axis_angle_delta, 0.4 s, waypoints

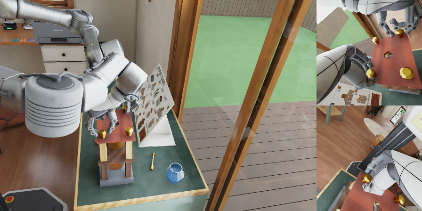R 510 -178 287, 0 1 -100, -100 -1 0, 31, tips 15 27 134, 25 74 135, 7 74 135, -11 43 71. L 607 -37 287, 0 0 -100, -50 87 0, 31, tips 15 -27 134, 26 -74 135, 7 -74 135, -11 -43 71. Base. Camera 518 -844 866, 23 79 -57, 97 -21 9

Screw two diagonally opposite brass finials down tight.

right position: 0.0 0.0 0.0; rotation: -0.87 -0.13 -0.48 0.2; gripper: 2.2; thumb: 0.1 0.3 0.0; index: 0.0 -0.6 0.0; middle: 0.0 -0.4 0.0; ring: 0.0 0.0 -0.1
left position: 0.0 0.0 0.0; rotation: 0.30 -0.82 -0.48 0.1; gripper: 2.2; thumb: 0.0 -0.3 0.1; index: 0.0 0.5 0.0; middle: 0.0 0.6 0.0; ring: 0.1 -0.1 0.0
base: 0.0 0.0 0.0
